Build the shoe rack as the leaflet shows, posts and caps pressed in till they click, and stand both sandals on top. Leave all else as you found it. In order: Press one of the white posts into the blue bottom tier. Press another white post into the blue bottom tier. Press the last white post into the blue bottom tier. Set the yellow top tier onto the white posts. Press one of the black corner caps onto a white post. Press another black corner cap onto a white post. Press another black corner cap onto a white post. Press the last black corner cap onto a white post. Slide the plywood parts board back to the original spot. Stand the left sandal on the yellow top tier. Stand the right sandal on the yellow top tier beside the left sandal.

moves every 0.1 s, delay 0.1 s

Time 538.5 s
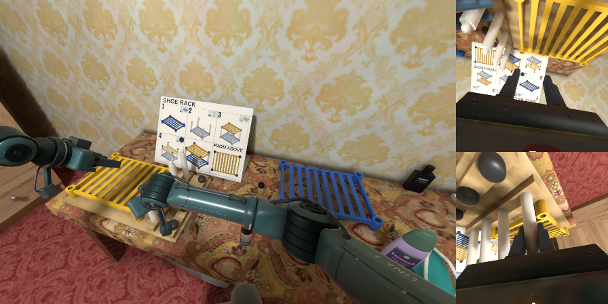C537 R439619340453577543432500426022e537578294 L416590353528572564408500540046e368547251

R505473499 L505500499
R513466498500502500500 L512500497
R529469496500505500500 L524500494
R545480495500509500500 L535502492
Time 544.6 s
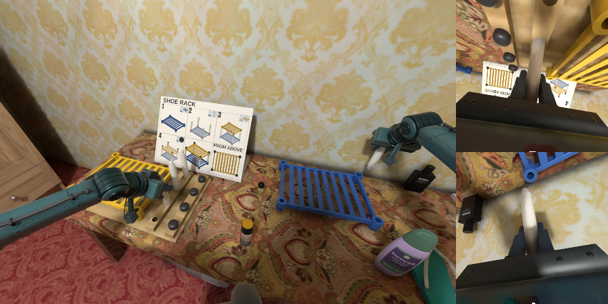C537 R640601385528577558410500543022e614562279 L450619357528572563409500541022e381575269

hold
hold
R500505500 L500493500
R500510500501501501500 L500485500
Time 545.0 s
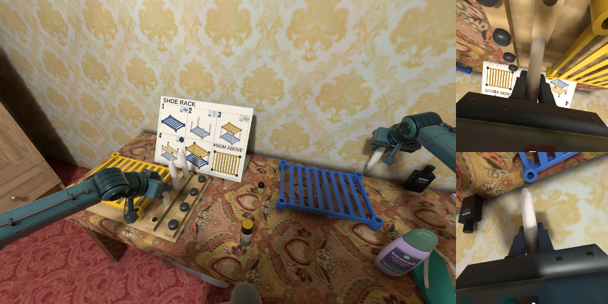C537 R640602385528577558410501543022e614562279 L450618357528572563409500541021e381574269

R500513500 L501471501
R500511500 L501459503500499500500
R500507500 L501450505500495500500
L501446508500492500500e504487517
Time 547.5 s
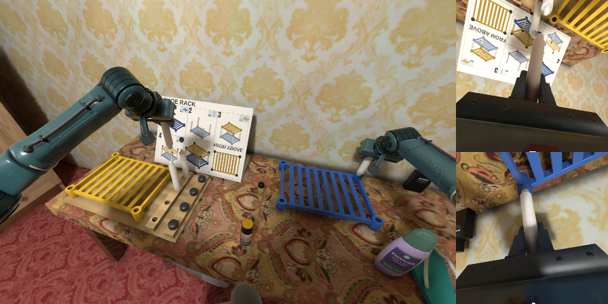C537 R637615387528576558410499544022e609567282 L454570377507572569400500510021e398563296

hold
hold
hold
R500502500
R500505500
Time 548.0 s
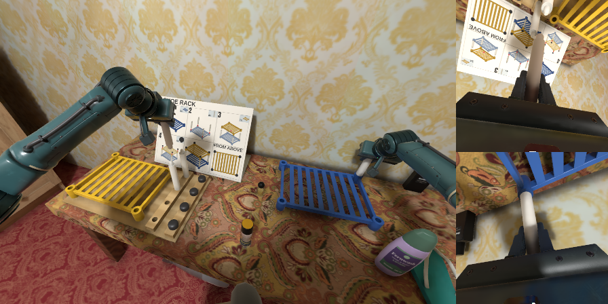C537 R637616388528576558410499544022e609567282 L454570377507572569400500510021e398563296

R500507500
R500509500
R500512500
R500514500
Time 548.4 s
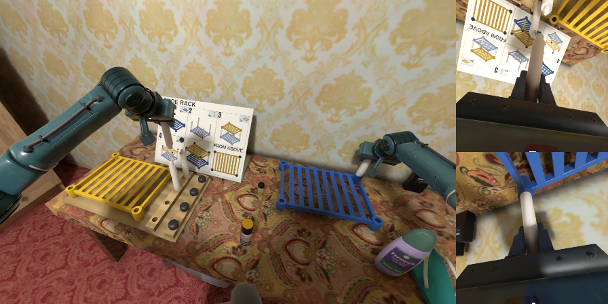C537 R637616388528576558410499544022e609568283 L454570377507572569400500510021e399563296

hold
hold
R501507500
R501502500500500501524e503496499
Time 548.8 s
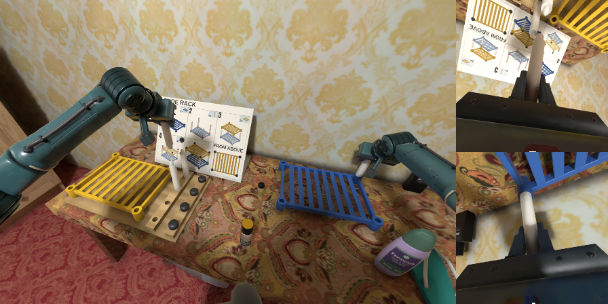C537 R637616388529576558410500544022e609568283 L454570377507572569400500510021e399563296

R501501500
R501498500
hold
hold
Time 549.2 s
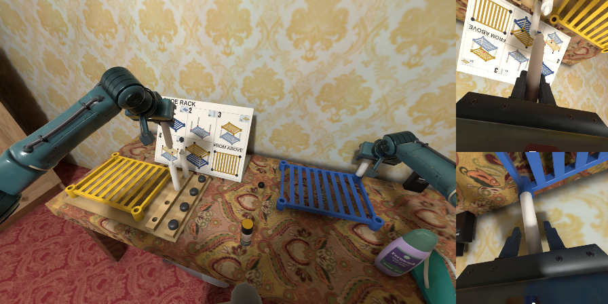C537 R637617387528576558410500544046e609567282 L454570377507572569400500510021e398563296

hold
R500499500
R499495498
R498490496
R496481492
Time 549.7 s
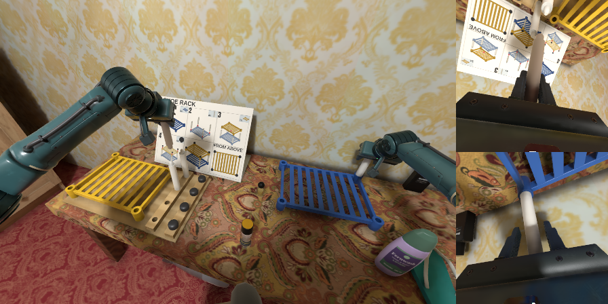C537 R636615387528576558410499544046e611566281 L454570377507572569400500510021e398563296

R495472489
R494462487
R493458486
R495459490
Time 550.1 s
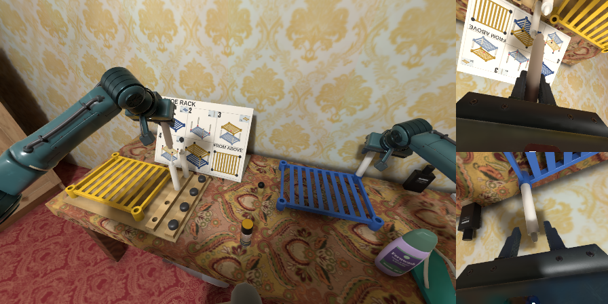C537 R634600382528576558410499544046e618562275 L454570377507572569400500510021e398563296

R498464495
R499474499
R500483500
hold
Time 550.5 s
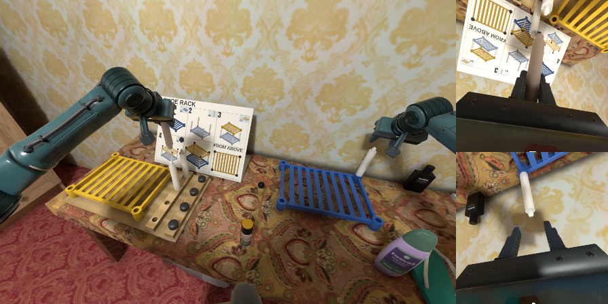C537 R633589380528576558410499544046e619558274 L454570377507572569400500510021e398563296

R500498501
hold
hold
B500500499
B499500492
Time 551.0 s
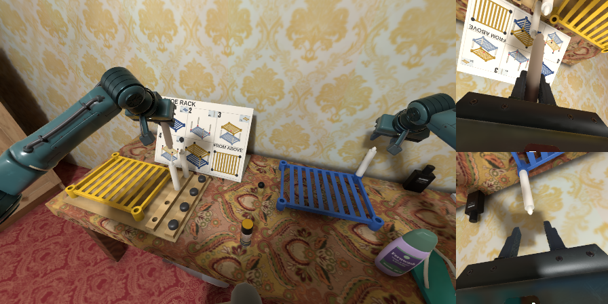C537 R633588380528576558410499544046e619558274 L454570377507572569400500510021e398563296

B499499480
B498499464
B497498450
L500500500 B495498439
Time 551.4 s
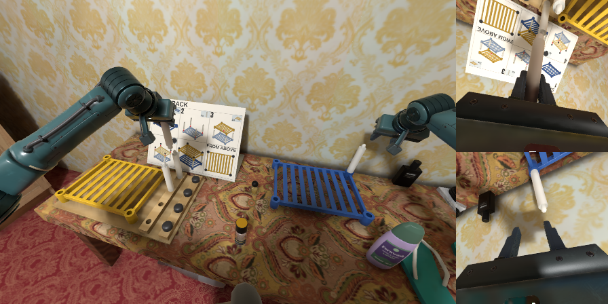C537 R633588380528576558410499544046e620558272 L454570377507572569400500510021e400563298

B495498431
B495498426
B495498425
B495498427
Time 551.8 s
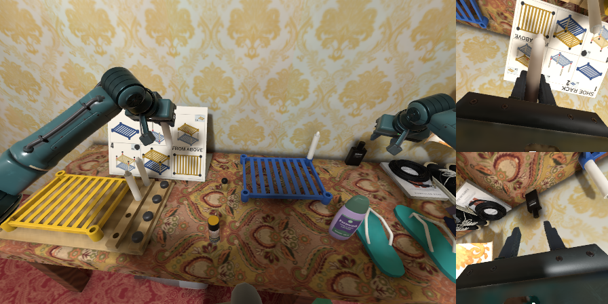C537 R633588380528576558410499544046e621558271 L454570377507572569400500510021e401563298

B496499433
B496499441
R499500500 B497499452
B498499465
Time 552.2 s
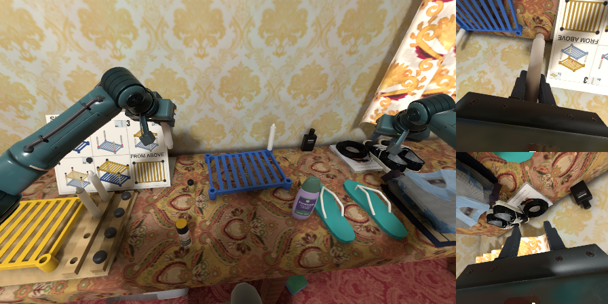C537 R633588380528576558410499544046e620558272 L454570377507572569400500510021e400563297

B499499480
hold
hold
hold
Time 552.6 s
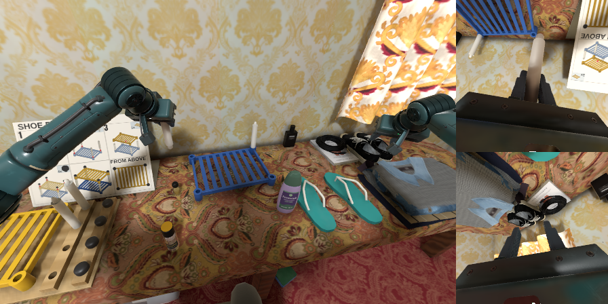C537 R633588380528576558410499544046e619558275 L454570377507572569400500510021e398563296

hold
hold
L500505505
L500511511
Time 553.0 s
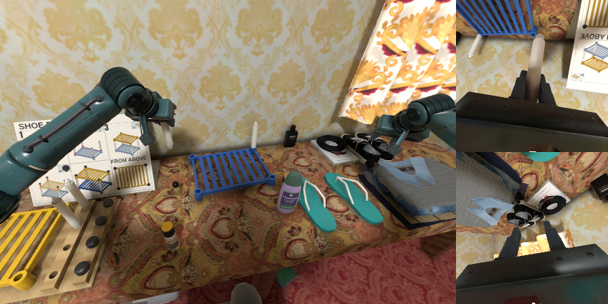C537 R633588380528576558410499544046e619558275 L454571378507572569400500510021e398563296

L501521520
L502528529
L502535536
L502539539
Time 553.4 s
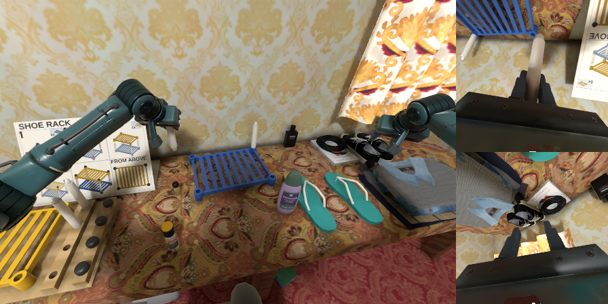C537 R633588380528576558410499544046e619558274 L455582389507572569400501510021e404567299

L501540540
L502540540501499501500
L502537538
L502533534
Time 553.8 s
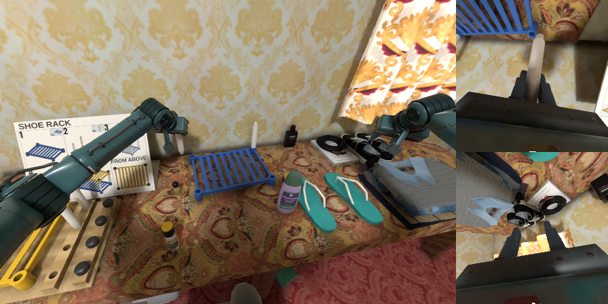C537 R633588380528576558410499544046e619558274 L456598406506572569400500509021e416571303

L500523525
L501514515
L500506507
hold
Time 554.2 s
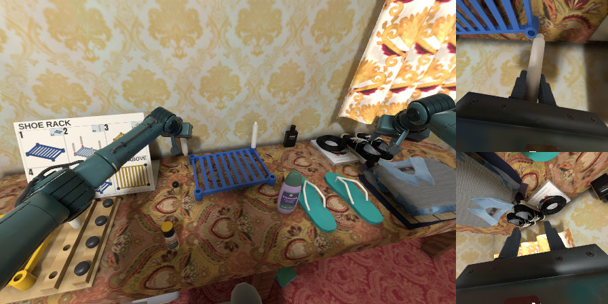C537 R633588380528576558410499544046e619558274 L456605413506572569400500509021e423571306

hold
L500500500
L501501501
L504503503
L507505507
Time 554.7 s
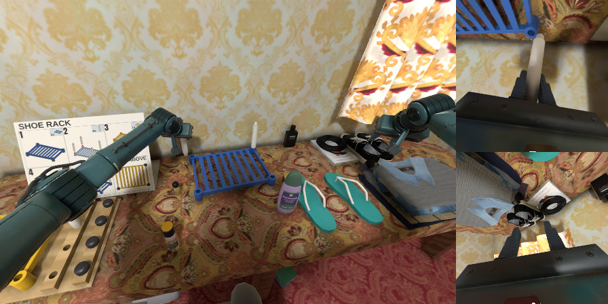C537 R633588380528576558410499544046e619558274 L456605414506572569400500509021e424571307

L511509512
L513512513
L509513509
L504513504
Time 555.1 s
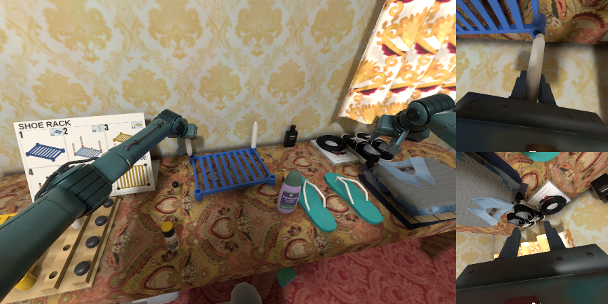C537 R633588380528576558410499544046e619558274 L461610418506572569400500509021e433569309

L501511501
L501510500
hold
L500502500
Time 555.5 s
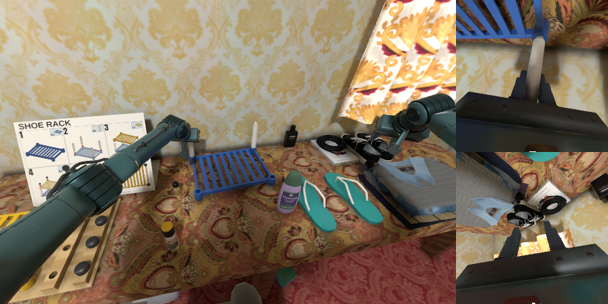C537 R633588380528576558410499544046e619558274 L461614419506572569400500509021e435570309

hold
hold
L500503500
L500506500
L500508500
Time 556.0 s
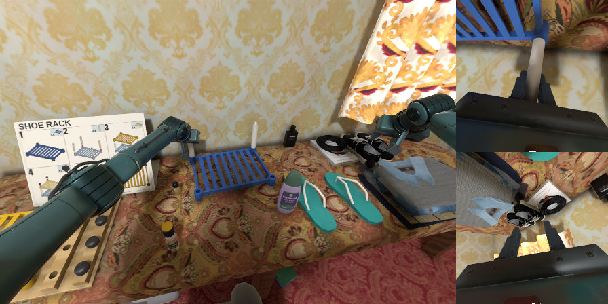C537 R633588380528576558410499544046e619558275 L461615419506572570400500509021e436570309

L500509500
L499511499
L499513499
L499514499
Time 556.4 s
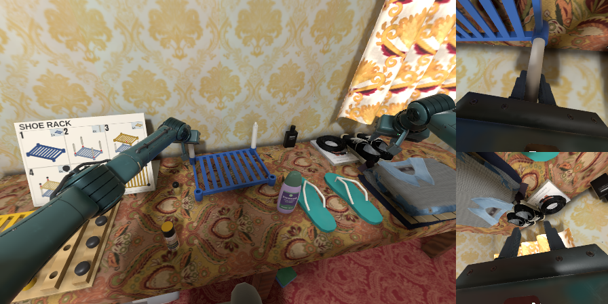C537 R633588380528576558410499544046e619558275 L461615419506571570400500509022e436571309

L500513499
L500513499
hold
L500512499
L500507499
L500502499499500500524
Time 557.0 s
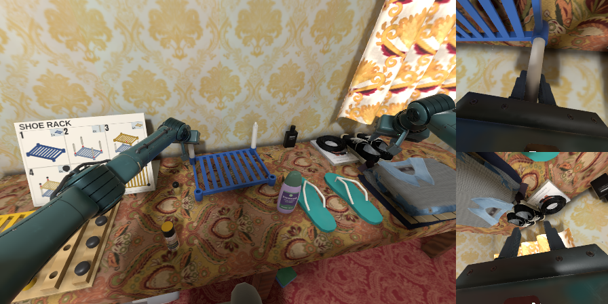C537 R633588380528576558410499544046e619558275 L461615419506571570400500509021e436571309

L500501499
hold
L500498500
R499500500 L500499500
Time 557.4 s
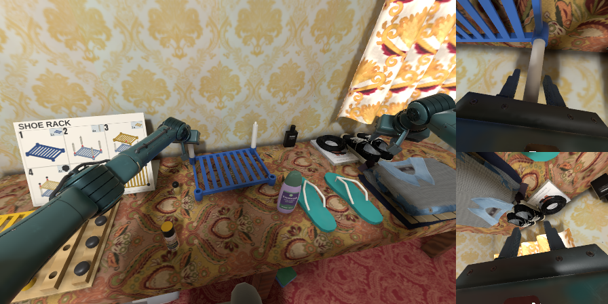C537 R633588380528576558410499544046e619558274 L461615419506572569400500509045e436570309

R493500499499499500500 L500495498
R485501497499498500500 L499488495
R472501495498496500500 L498477489e476498497
R461501492497494500500 L498468483
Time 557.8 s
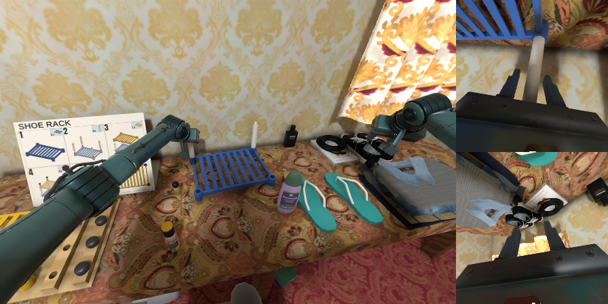C537 R627589379526577558409500541046e619559274 L461610416506572569400500509045e431571308

R450500491496492500500 L496464475498500500500
R446501490495491500500 L493467467495501500500
R443501490495491500500 L488476458492503501500
R444501489495491500500 L482487452490504502500
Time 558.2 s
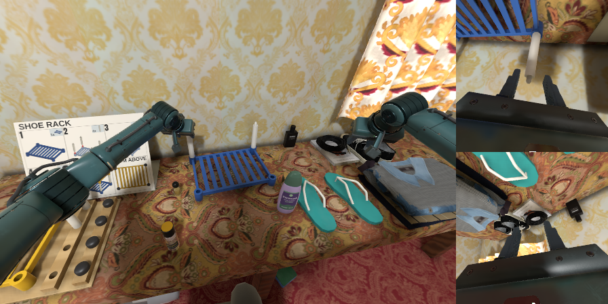C537 R605589375520581556405502530046e618560275 L458597403507576565401500511045e416570304

R443501489495491500500e491500512 L477493451488505502500e462495482
R444501489495491501500e488500514 L473492453487505502500
R443500489495491501500e486501515 L468490456486505502500
R443501489495491500500e483501517 L465488460487505502500
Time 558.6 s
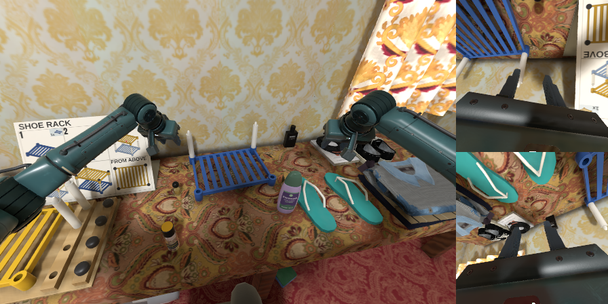C537 R581589371512584552402503517046e613561281 L447594383508586551402499518045e401567296

R444500490495491500500 L466488465488505501500
R444501489495491500500 L470489470489504501500
R444501489495491500500 L478492478492503501500
R443501489495491500500 L486494487495502501500
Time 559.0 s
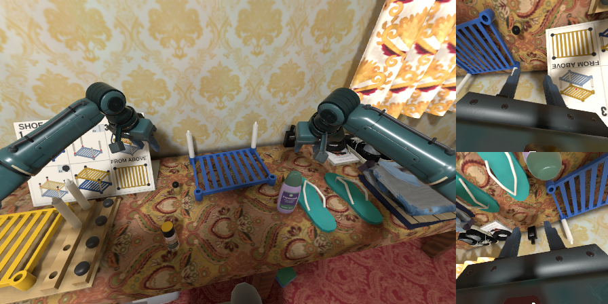C537 R558589366506588547400505504046e604562288 L435589371508592538403499523045e392563290

R444500489495492500500 L493497494
R444501489495491500500e470497519
R444501489495491501500
R444501489495491501500
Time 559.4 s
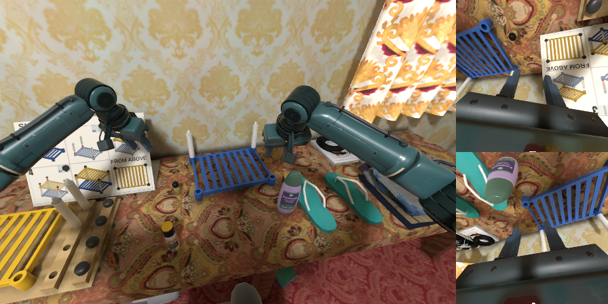C537 R534589362500591541400504491046e591561296 L433589369508593536403499524045e391563289

R443502488495491500500
R443503488495491500500
R444504488495491500500
R445505489495491500500
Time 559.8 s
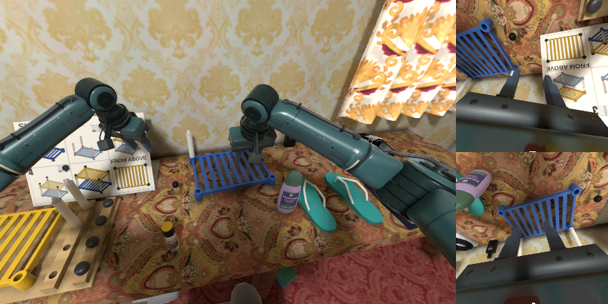C537 R510591357495594534402503478046e574561302 L433589369508593536403499524045e391563289

R445506489496491500500
R445507488496492501500e459496504
R449506489496492501500
R454505490496493500500
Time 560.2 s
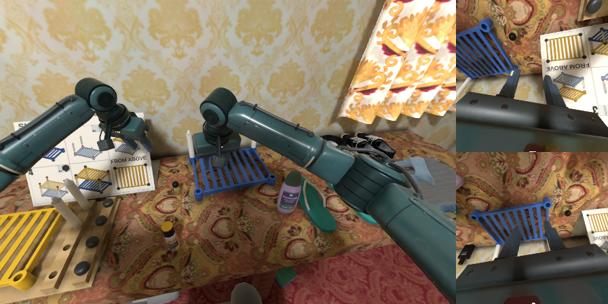C537 R488593352491596527406501466046e556559304 L433589369508593536403499524045e391563290

R467504493497495500500
R479503496499496501500
R491501499500498501500
hold
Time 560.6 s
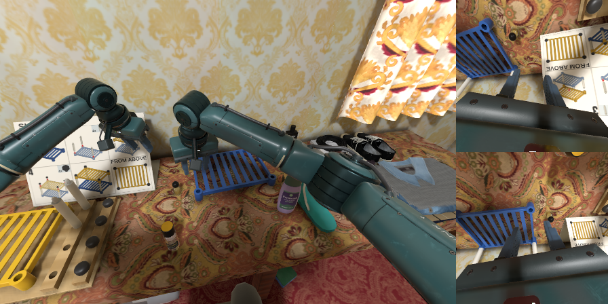C537 R478595350490597524408500461046e548558303 L433589369508593536403499524045e391563289

hold
R500500500
hold
B499504503
B498510506
B496518511
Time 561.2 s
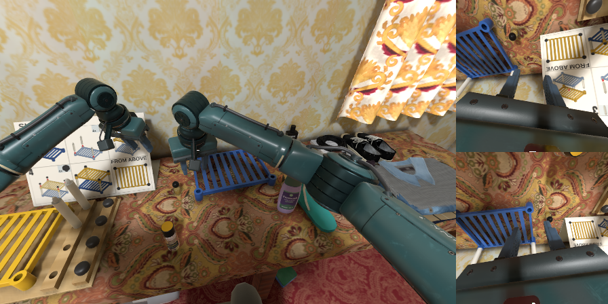C537 R477595350490597524408500461046e546558303 L433589369508593536403499524045e390563289

B495525514
B494530517
B493532519
B493534520
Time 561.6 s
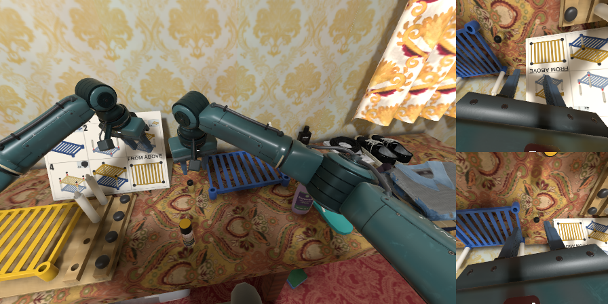C537 R477595350490597524408500461046e545558303 L433589369508593536403499524045e388563288

B493533520
R500500500 B493532519
B494527517
B495522513
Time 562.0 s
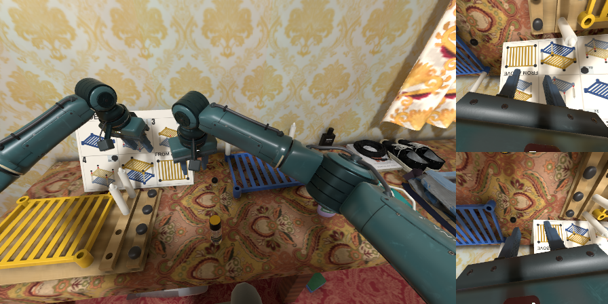C537 R478595350490597524408500461046e546558304 L433589369508593536403499524045e389563289

B497515509
B498508505
B500504503
B500507504
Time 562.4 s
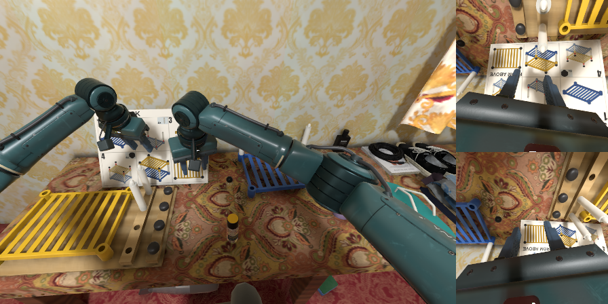C537 R478595350490597524408500461046e547558303 L433589369508593536403500524045e391563289

B499514508
B498522513
B498528516
B497532518
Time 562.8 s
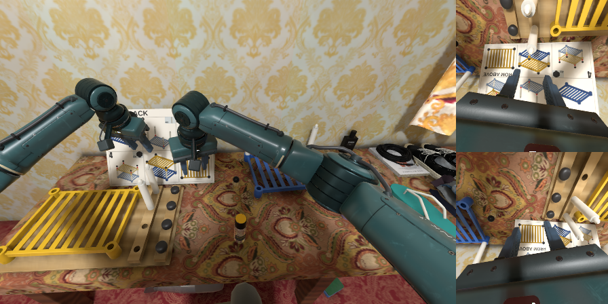C537 R477595350490597524408500461046e545558304 L433589369508593536403499524045e389563289

B497534520
B497535520
B498533519
B498530517
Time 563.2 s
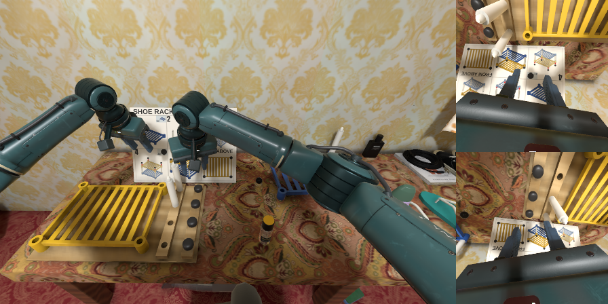C537 R478595350490597524408500461046e545558304 L433589369508593536403499524045e389563289

B498525515
B498519512
B499512507
hold
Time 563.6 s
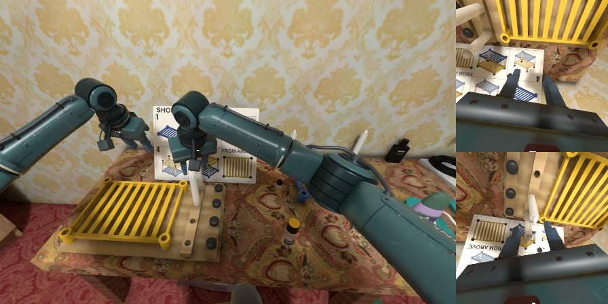C537 R478595350490597524408500461046e547558303 L433589369508593536403500524045e390563289

hold
hold
hold
hold
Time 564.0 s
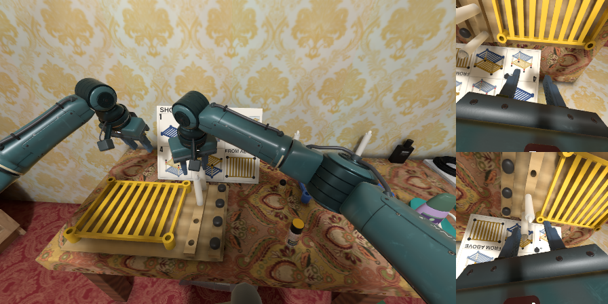C537 R478595350490597524408500461046e548558303 L433589369508593536403499524045e391563289

R500505499 L504499503
R501509498 L509497506
R501512498 L518495512
R501511498 L524492516
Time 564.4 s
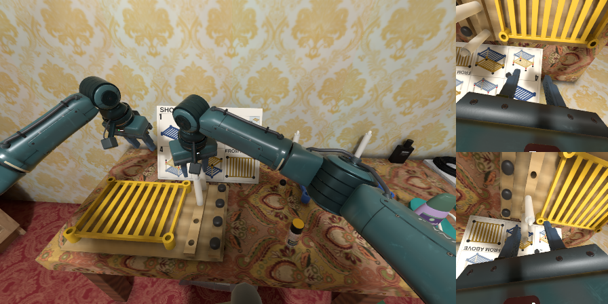C537 R478598350490597524408500461046e548560303 L437587372508593536403500524045e394562293

R501508498 L528491519
L527491518501500499500
L521494514
L513496509
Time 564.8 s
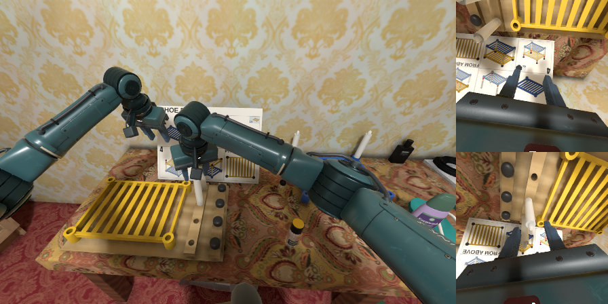C537 R478600349490597524408500461046e549561303 L447584379509593536403500524045e404561301

L506498504
hold
hold
hold
R500504502
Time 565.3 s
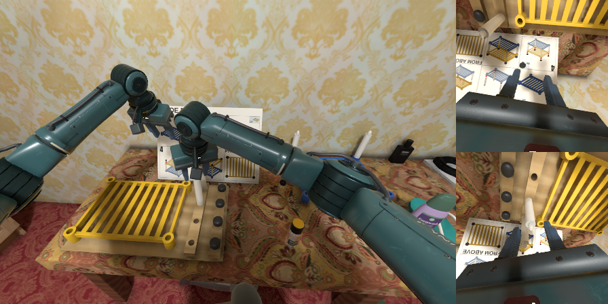C537 R478600349490597524408500461046e549561303 L449584380509593536403500524045e405560302

R500511503
R500522505
R500529507500500499500
R500530507
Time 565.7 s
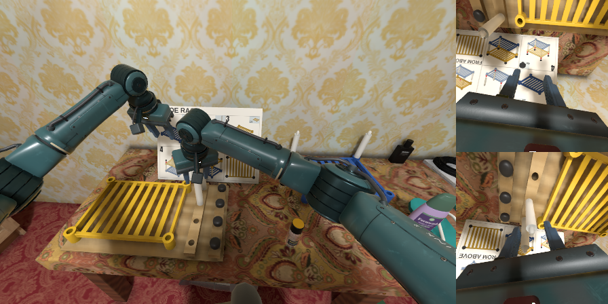C537 R478608351490597524408500461046e548565302 L449584380509593536403500524045e405560302

R499527506
R499523505
R498521504
R499518503
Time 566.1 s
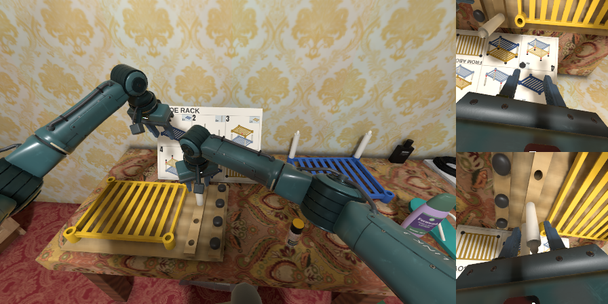C537 R478618353491597524408501461046e545569300 L449584380509593536403500524045e405560302

R499513503
R499507502
R499502500
hold
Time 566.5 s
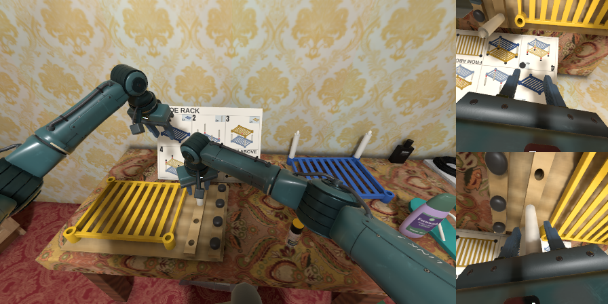C537 R477621354491597524408501461046e544570300 L449584380509593536403500524045e405560302

R501500500500500500460
R500500500500500500460
R500500500500500500460
hold
